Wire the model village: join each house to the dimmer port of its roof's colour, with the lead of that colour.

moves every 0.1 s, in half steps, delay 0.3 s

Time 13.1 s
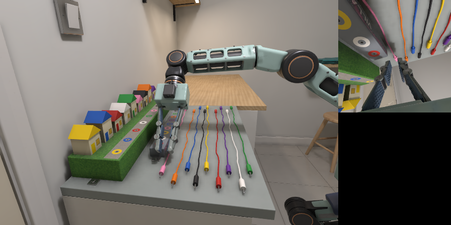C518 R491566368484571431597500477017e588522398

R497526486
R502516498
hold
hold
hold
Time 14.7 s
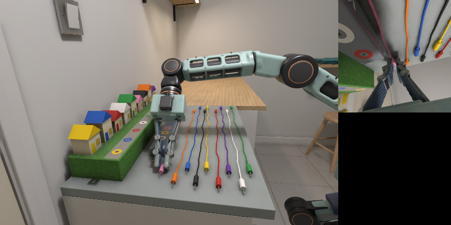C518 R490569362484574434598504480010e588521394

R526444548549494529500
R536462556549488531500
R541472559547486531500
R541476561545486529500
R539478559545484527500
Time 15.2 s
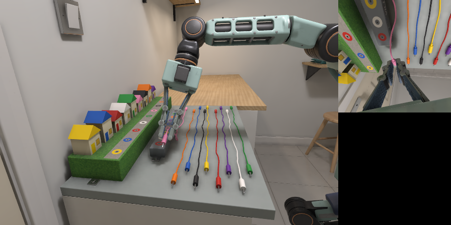C518 R497553375462588471592538496010e607501385

R533478559547482529500
R525480558547478527500
R513484554544474523500
R502488551541470522500
R494490548541466520500
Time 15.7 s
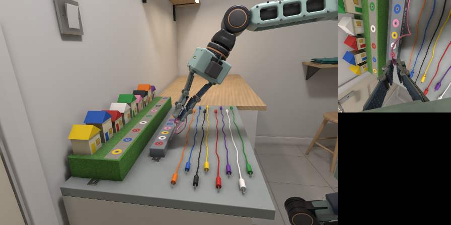C518 R505547390443582497578556528010e632487382

R485492544538464516500
R478492543538462515500
R476494542538462515500
R478496539537462513500
R476498542539462512500
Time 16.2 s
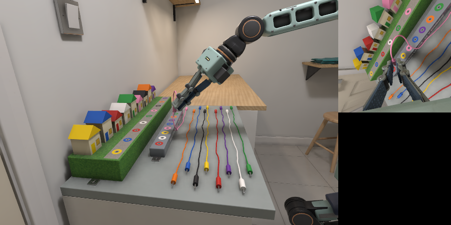C518 R502545403428569504551549570010e639485385

R481508535538466506500
R487528523538476494500
R493544514538486486500
R497552505535494480500
R500546502525500482500
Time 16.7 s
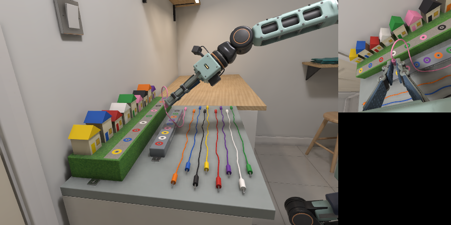C518 R497547412423564503522522595010e635487389

R500540500514500489500
R500526500
R500512502
hold
hold
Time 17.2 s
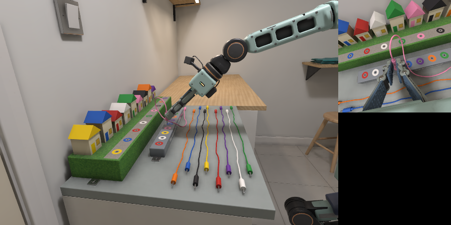C518 R497558413431571514521500598010e629489386

hold
hold
R502508500
R502514498500500498500
R500518498
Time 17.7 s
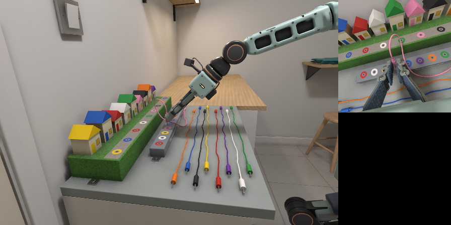C518 R497558413431571514521501598010e629489386

R500518500
R500524500
R500530500
R500536500
R502540500
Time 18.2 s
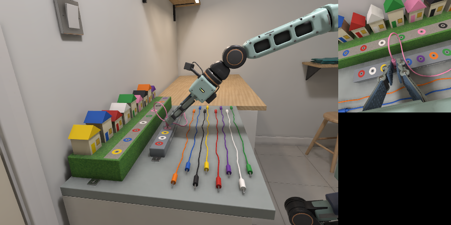C518 R497563413431571514521501598010e628489386

R502538500
hold
R502522500
R502512500
R502504500
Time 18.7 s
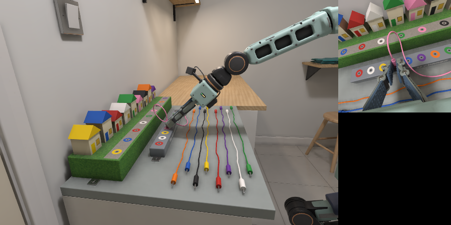C518 R497565413429569515521501598010e628489386

R500498500
hold
R500498500
hold
hold
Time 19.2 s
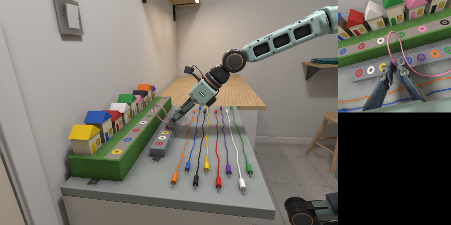C518 R497564413432571514521501598010e627489386

hold
R502498500500500500510
hold
hold
R500500500
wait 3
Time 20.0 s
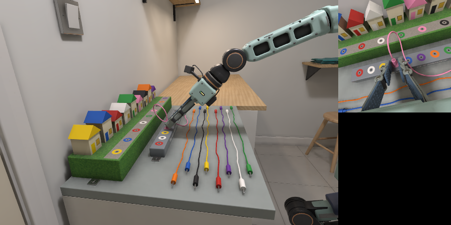C518 R497564413431571514521501598020e627489386

R518482496
R537460492502498500500
R555438488509492492500
R563434487514482481500
R556440494521472473500
R542456505526468468500
R531472520529466463500
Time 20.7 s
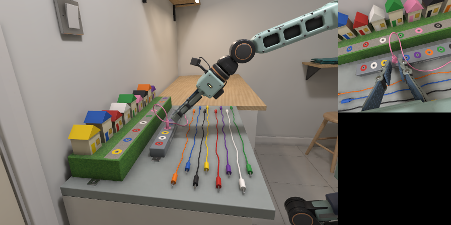C518 R508552410435575514514494599020e638486385

R528486535529464463500
R523498550529464465500
R521504559529464465500
R519508563529464465500
R519508563529466465500
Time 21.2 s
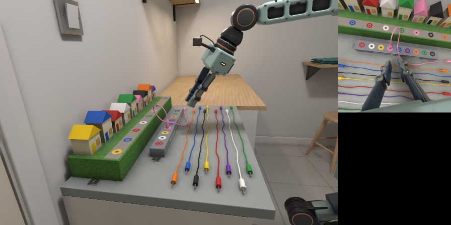C518 R517545417456588517476470592020e634487387

R519506563529466465500
R518506564529466465500
R518506564530466467500
R518506564530464467500
R517508562529464465500
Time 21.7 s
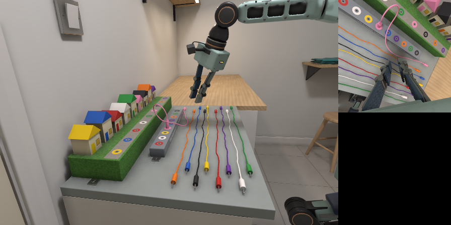C518 R522547435478593531437462568020e622492390

R517510560529464465500
R513516554529464465500e484514493
R510522549530466467500
R501536535530466467500
R498542527528466470500
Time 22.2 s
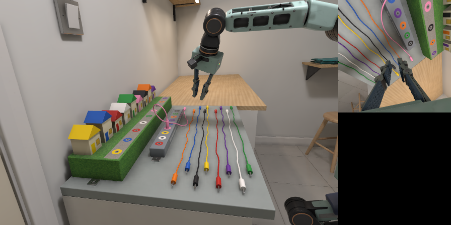C518 R526549450492587548411472535020e616495391

R494544518525470472500
R495542513520476477500
R494538509513484485500
R495530507
R497518505502498498500
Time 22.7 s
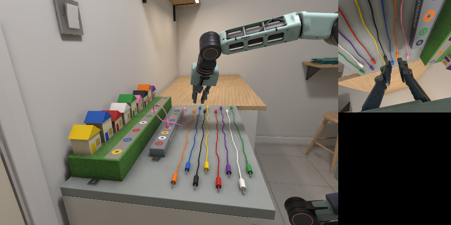C518 R527559458497574567400496501020e612497389

R500506502
hold
hold
R495504517500510502497
R492506539500520502500
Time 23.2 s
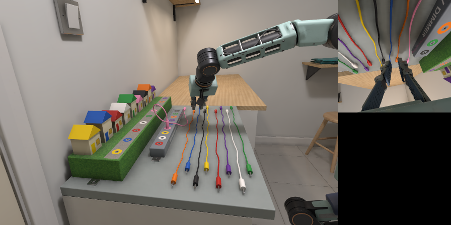C518 R526565460497571571400501495020e611498388

R489510553498528500500
R489510555498530500500
R491522545500522500500
R496528528500512500500
R499526515
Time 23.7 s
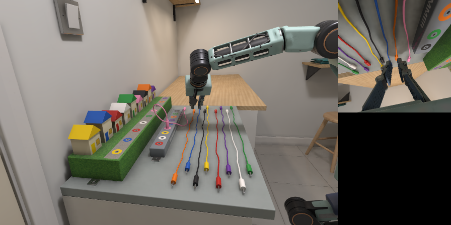C518 R524566468508571569401500512017e599508394

R501526506
R500514502
R500504500
hold
hold
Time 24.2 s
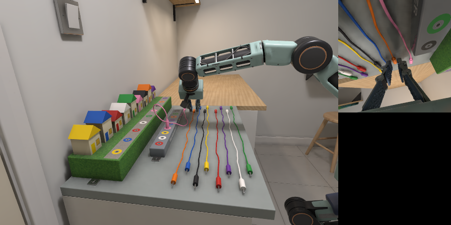C518 R523573474514572568402500520017e595513396

R500500500500502500482
hold
hold
hold
hold
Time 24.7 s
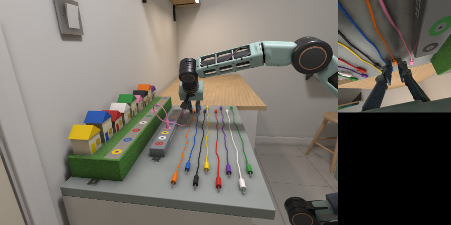C518 R523573474515571568402500521011e595513396

hold
R500488498497498505500
R497466496489498515500
R496442491479498527500
R492426483469500537500
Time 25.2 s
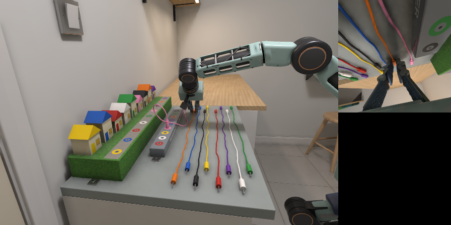C518 R523571473512573567402498520010e596512396

R495428475466502544500
R497446466467506546500
R497464458469512547500
R496472452469514547500
R498476451469514545500
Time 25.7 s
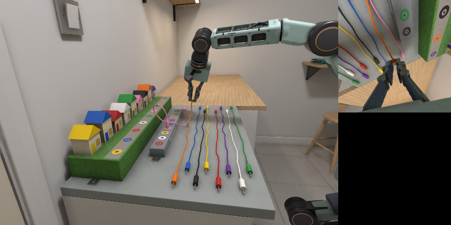C518 R522556468486587547408471526010e612500400

R496478452469516545500
R493480457471518545500
R487480460470522543500
R482482465470528541500
R477486470471530537500
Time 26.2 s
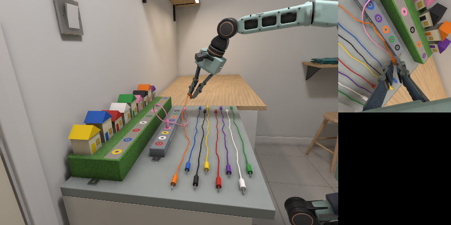C518 R520549455453584527433446550010e632489397

R472490473471534535500
R467492478472536530500
R463494481472538530500
R464494483471540529500
R464496483469540529500
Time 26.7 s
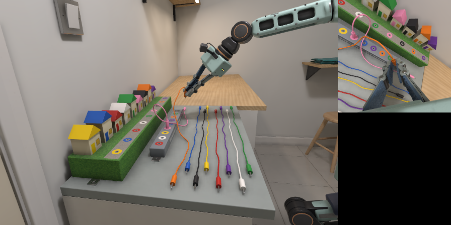C518 R514545447433571523473448581010e639487393

R464498483469538527500
R470510486467532519500
R481528490463522508500
R491544496461514500500
R498550498462506494500
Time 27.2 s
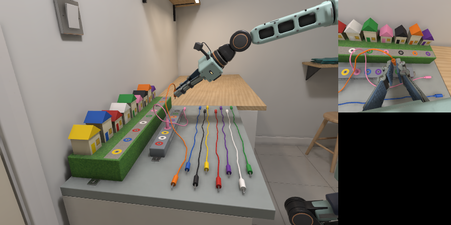C518 R504545443427562530515472595010e636487390

R500546498470500494500
R500540500483498495500
R500528498493500497500
hold
hold
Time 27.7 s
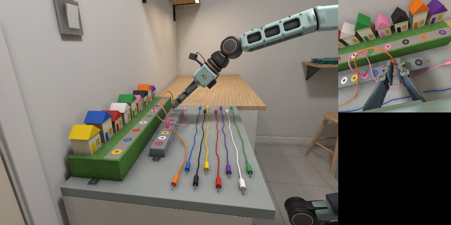C518 R503558442431571514521500598010e629490396

hold
R500506500498500500500
R500512502
R500516502498500502500
R500516500
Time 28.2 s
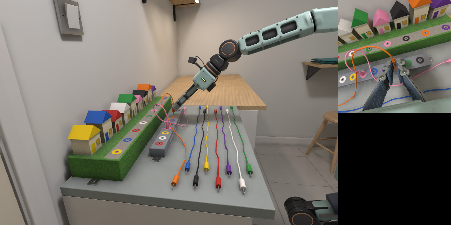C518 R503559442431571514521501598010e629490397

R500522500
R500530500
R502538500
R502540500
R502540500
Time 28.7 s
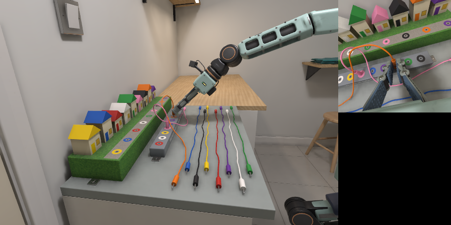C518 R503563442430570514521502598010e629490398

hold
R502520500
R502510500
R500502500
R500496500
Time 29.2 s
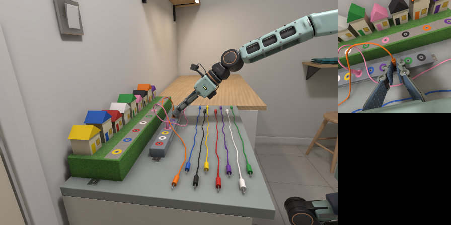C518 R503565442429569514521502598010e629490398

hold
hold
R500496500500500500510
hold
R502496500
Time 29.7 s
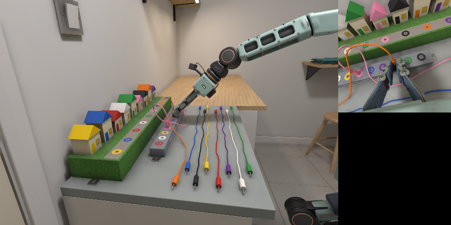C518 R503565442431571514521502598010e628491398

hold
hold
hold
R520482496
R541458491498500498500
R561434489488510492500
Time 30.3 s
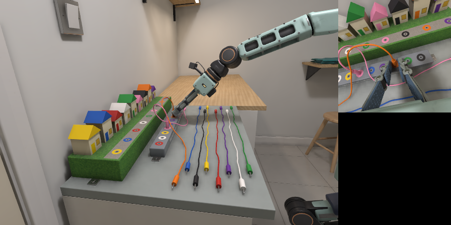C518 R503564442431571514521502598020e628490398

R565430486477520487500
R553438479467528480500
R537456470460534476500
R514480452458536474500
R501494436458536474500
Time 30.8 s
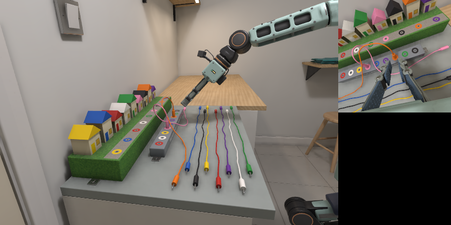C518 R516550439436576511531512594020e639487393

R491504428458536474500
R488506423458536476500
R485508421458534476500
R485508419456536477500
R485508419456536475500
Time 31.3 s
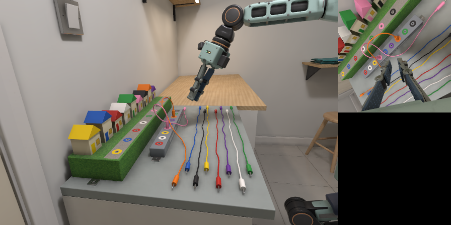C518 R518546421460591494568534565020e627490393

R487506421458534476500
R487508421458534476500
R487508421456536477500
R487512427458536476500
R488516433458534476500
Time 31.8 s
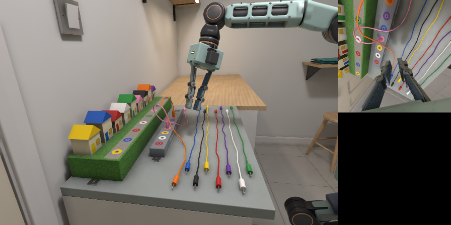C518 R514547401474592470590534528020e614497395

R488528441459534478500
R491542455459534478500
R494548471463530481500
R495550485470526484500
R498544488481516490500
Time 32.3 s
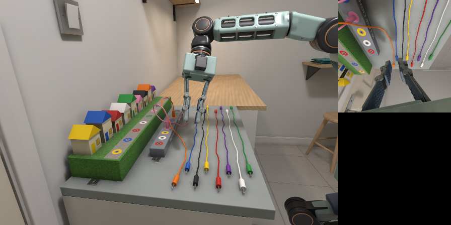C518 R511553383480580444598515486020e609501396

R498538492491508494500
R499520496
hold
hold
hold
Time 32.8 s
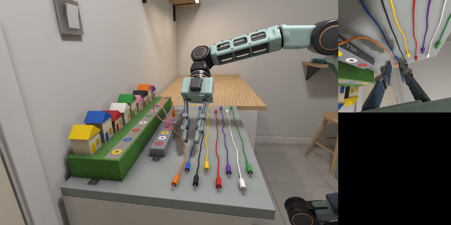C518 R510565379478570432595499468020e608502398

R493506475500494500497
R485514450500488502500
R482522436502484502500
R485524440502486500500
R489528459500492500500
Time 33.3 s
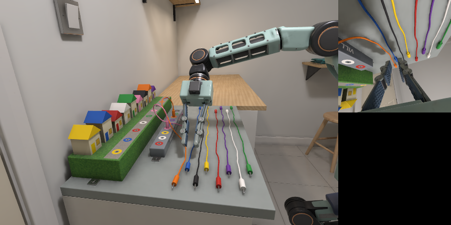C518 R508566374481570431596500473017e605504397

R495528485
R499516496
hold
hold
R500504500
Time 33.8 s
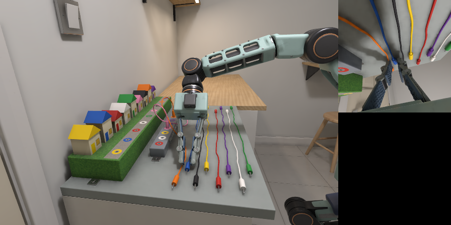C518 R506572365485570431598500479017e601507395

R500504500500500498482
hold
hold
hold
hold
R502504500
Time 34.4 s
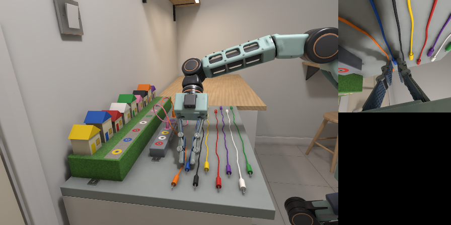C518 R506572365485570431598500479011e601507395

R502500500502500500500
R501480504511500506500
R501456512523500512500
R499430523537502519500
R499424533546500523500
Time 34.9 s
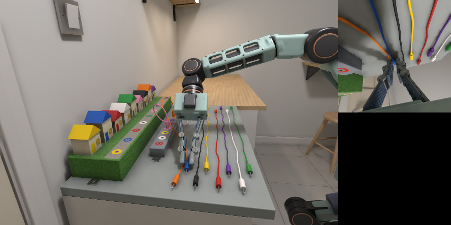C518 R506572365485571432598501479010e602506394

R504436546549496527500
R506456560547490529500
R510470569545486529500
R511476571547486529500
R510478569547486529500
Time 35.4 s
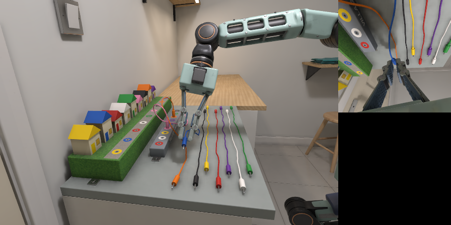C518 R507554376467587465594532489010e617495386

R509478570545484529500
R504480569545478529500
R499482566545474527500
R492484559544472523500
R487486556541468522500
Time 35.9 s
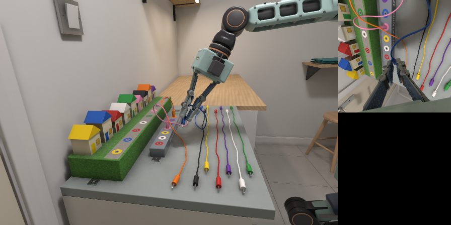C518 R509548395445583495580555523010e634487385

R484490548539466518500
R481492547538462516500
R478494543538462515500
R477496544537460513500
R478498543539460512500
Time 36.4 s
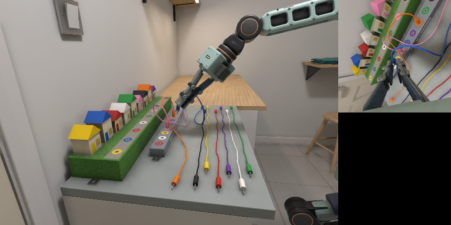C518 R505545410429570504555551566010e640486387

R480502541539462510500
R484518530539470500500
R490536520539480490500
R496546509535490482500
R499550504531498481500
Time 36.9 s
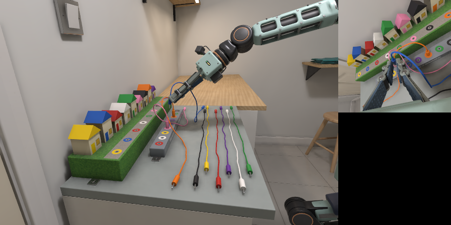C518 R500546421423563502523525594010e636487392

R500544500519502486500
R502536500509502492500
R500520502
hold
hold
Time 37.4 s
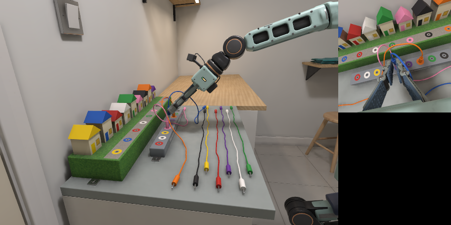C518 R499557422431571514521501598010e630489389

hold
hold
hold
R498500502
R497502507
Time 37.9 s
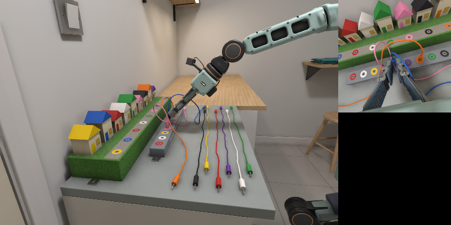C518 R499559423431571514521501598010e630489389

R497506507
R500510500
R504508491
R506504482
R508500478
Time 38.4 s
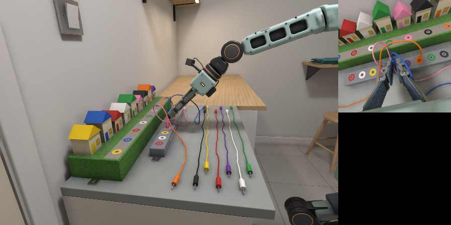C518 R499560424431571514521501598010e629489389

R508500480
R505498487
hold
R496498509
R492498520
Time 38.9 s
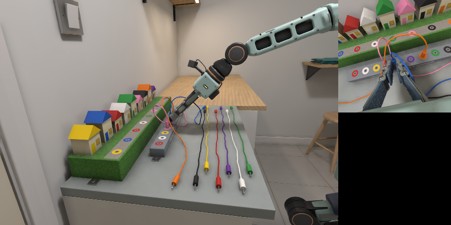C518 R501560419431571514521501598010e631488388

R494498520
R496498511
R497498505
hold
hold
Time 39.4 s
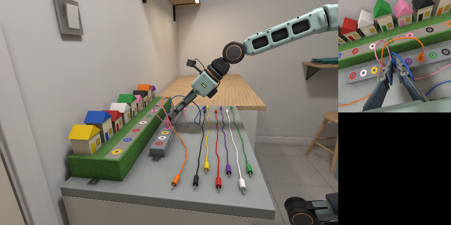C518 R499560422431571514521501598010e630489389

hold
R502504500498500500500
R502506502495500503500
R500510502
R500516500498498500500
R500524498
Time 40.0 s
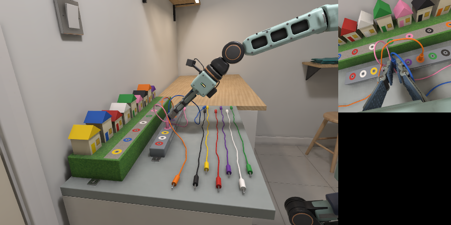C518 R500560423431571513521503598010e630489390

R500530500
R500538500
R502540500
R502540498
hold
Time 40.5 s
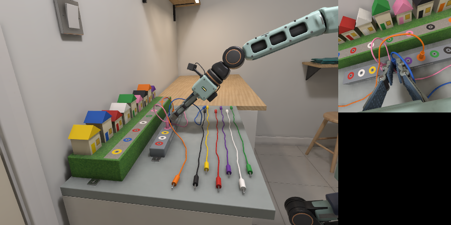C518 R499563423429569512520503598010e629489391

R502522500
R502512500
R502504500
R500500500
R500498500
